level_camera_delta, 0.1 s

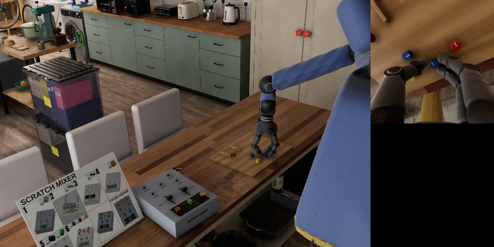R 351 1055 1747, -2 100 0, 97 2 24, 21, tips 0 -23 177, 15 21 178, -15 21 178. Base. Camera 1087, -2 45 89, 100 5 0

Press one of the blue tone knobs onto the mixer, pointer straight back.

R500501501500500500489t500506500i500495500m500495500 B500500500
